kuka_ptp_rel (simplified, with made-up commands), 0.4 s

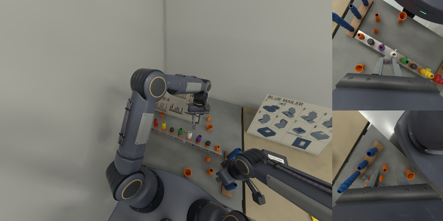R joints 9 2 30 142 -27 47 -4, 242 -165 163, 0 0 -100, -72 69 0, 45. L joints -22 46 -1 77 -3 78 50, 463 18 197, -32 -15 -94, -42 91 0, 22. Torso joints 581. Base. Camera 44 31 742, 60 27 -75, 40 -92 0

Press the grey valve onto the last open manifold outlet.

L: PTP_REL {A1 -9.28, A2 3.97, A3 -0.81, A4 -1.04, A5 6.17, A6 -7.51, A7 20.91}
L: GRIP(0.0)
